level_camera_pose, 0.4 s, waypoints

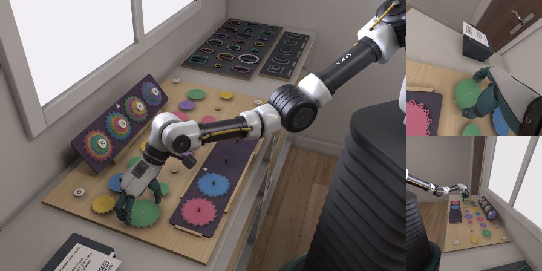R -140 719 623, -1 100 -1, -74 -1 -68, 82, tips 16 -1 124, 24 96 125, 7 95 125, -10 40 66, -21 39 59. Base. Camera 756, 1 61 79, 100 -2 0
R465680406499600499426499432082t500500500i500500500m500500500r500500500l500500500 B500500500

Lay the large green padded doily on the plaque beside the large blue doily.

R465680406499600499426499432073t499507500i500493500m500494500l499500500
